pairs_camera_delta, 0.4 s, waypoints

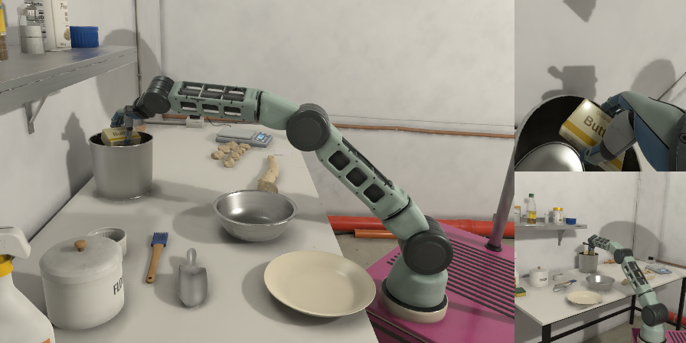R -417 -113 1282, -38 83 40, -67 -55 50, 58, tips 12 3 105, 18 73 105, 3 73 106, -11 72 102, -23 71 92. Camera 1392, 5 -94 -34

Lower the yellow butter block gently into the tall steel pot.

position x=-11 y=+75 z=+29 rotation rx=-11.3 ry=+1.3 rz=-13.1 grip=-15 thumb thumb_x=+0 thumb_y=+28 thumb_z=-3 index index_x=+0 index_y=-16 index_z=-2 middle middle_x=+0 middle_y=-8 middle_z=-1 ring ring_x=+0 ring_y=-4 ring_z=+0
